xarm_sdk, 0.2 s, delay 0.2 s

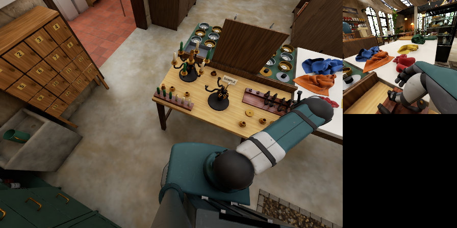R 614 -569 101, 72 -2 -70, -4 -100 -1, 25, tips 15 27 124, 23 67 125, 6 67 126. Base. Camera 1 183 886, 43 8 -90, 17 -98 0
arm.set_servo_cartesian([613.6, -569.0, 100.7, -179.1, -45.8, -3.0])
arm.set_gripper_position(220)
arm.move_thumb(14.6, 26.8, 124.2)
arm.move_index(23.4, 66.6, 125.4)
arm.move_middle(6.2, 66.7, 125.6)
base.move(0.0, 0.0, 0.0)

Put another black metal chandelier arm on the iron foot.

arm.set_servo_cartesian([612.7, -571.1, 88.2, -179.5, -45.9, -2.7])
arm.set_gripper_position(219)
arm.move_thumb(14.6, 26.9, 124.2)
arm.move_index(23.3, 67.1, 124.7)
arm.move_middle(6.1, 66.7, 125.7)
